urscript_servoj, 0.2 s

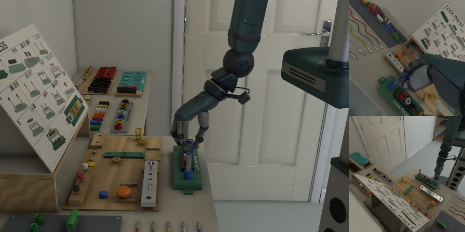R joints -84 43 130 -30 0, 95 451 116, 0 0 -100, 12 99 0, 12, tips 15 33 125, 24 60 126, 6 60 125. Torso joints 770. Base. Camera -768 759 558, 89 -27 -37, -28 -96 3
servoj([-1.4588, 0.7499, 2.2714, -0.5263, 0.0045])
rq_move(224)
set_thumb([0.015, 0.033, 0.125])
set_index([0.024, 0.060, 0.126])
set_middle([0.006, 0.060, 0.125])
set_torso([0.770])
set_base([0.000, 0.000, 0.0000])

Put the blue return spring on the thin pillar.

servoj([-1.4590, 0.8533, 2.2304, -0.5897, 0.0047])
rq_move(255)
set_thumb([0.016, 0.046, 0.121])
set_index([0.022, 0.052, 0.123])
set_middle([0.006, 0.054, 0.122])
set_base([0.000, 0.000, 0.0004])
